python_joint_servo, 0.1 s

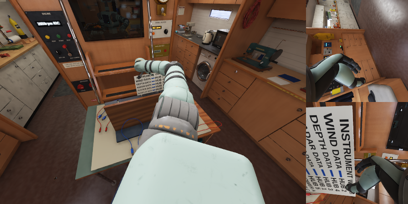R joints 9 86 -22 62 57 -77 53, 273 -830 1137, -55 -44 -71, 63 -78 0, 44, tips 13 11 104, 18 68 105, 4 67 105. L joints -12 21 -10 119 4 -70 6, 379 342 977, 23 63 -74, -94 34 0, 22, tips 12 -22 104, 18 -57 105, 4 -57 105. Torso joints 442. Base. Head -72 45. Camera 17 -80 1578, 22 -68 -70, -95 -31 0
right.servo_j([0.162, 1.498, -0.384, 1.080, 0.988, -1.351, 0.927])
right.gripper.move(0.044)
right.move_thumb(0.013, 0.011, 0.104)
right.move_index(0.018, 0.068, 0.105)
right.move_middle(0.004, 0.067, 0.105)
left.servo_j([-0.204, 0.366, -0.180, 2.069, 0.072, -1.225, 0.108])
left.gripper.move(0.022)
left.move_thumb(0.012, -0.022, 0.104)
left.move_index(0.018, -0.057, 0.105)
left.move_middle(0.004, -0.057, 0.105)
torso.move(0.442)
base.move(0.000, 0.000, 0.000)
head.move(-1.257, 0.780)

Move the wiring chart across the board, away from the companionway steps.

right.servo_j([0.168, 1.462, -0.400, 1.060, 0.946, -1.327, 0.937])
right.move_middle(0.004, 0.068, 0.105)
left.gripper.move(0.023)
left.move_index(0.018, -0.058, 0.105)
head.move(-1.255, 0.779)
